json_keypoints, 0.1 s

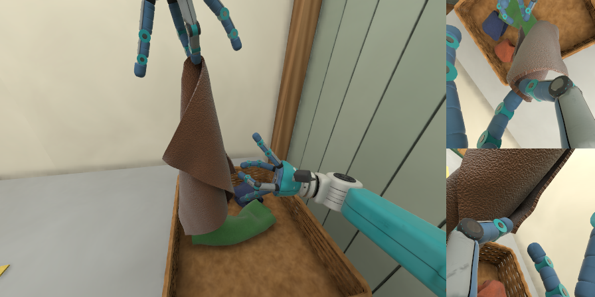R 487 10 278, 9 99 10, 100 -9 -1, 26, tips 0 -20 123, 95 0 110, 0 19 123, -97 0 108. L 446 102 519, 18 -19 -97, -86 -52 -5, 0, tips 0 8 120, 75 0 122, 0 -6 119, -85 0 118. Base. Head 9 29. Camera 166 14 512, 87 13 -48, 15 -99 0
{"right": {"points": [475.3, -109.3, 266.3, 463.7, 11.8, 278.0, 509.3, 7.5, 277.7], "thumb": [0.0, -19.8, 123.5], "index": [94.9, 0.0, 109.8], "middle": [0.0, 19.5, 123.2], "ring": [-96.7, 0.0, 108.2]}, "left": {"points": [424.4, 125.1, 634.7, 437.1, 96.8, 518.4, 454.3, 107.2, 519.4], "thumb": [0.0, 7.5, 120.3], "index": [75.1, 0.0, 121.8], "middle": [0.0, -6.0, 119.1], "ring": [-84.6, 0.0, 117.8]}, "base": [0.0, 0.0, 0.000], "head": [0.150, 0.499]}

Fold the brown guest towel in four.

{"right": {"points": [475.4, -109.3, 266.3, 463.6, 11.7, 278.0, 509.6, 7.4, 277.7], "thumb": [0.0, -20.0, 123.5], "index": [97.1, 0.0, 108.5], "middle": [0.0, 20.2, 123.2], "ring": [-96.7, 0.0, 108.4]}, "left": {"points": [424.4, 125.1, 634.9, 437.1, 96.9, 518.6, 454.2, 107.2, 519.7], "thumb": [0.0, -10.1, 107.8], "index": [75.8, 0.0, 122.0], "middle": [0.0, 18.9, 99.0], "ring": [-85.3, 0.0, 117.6]}, "head": [0.149, 0.501]}
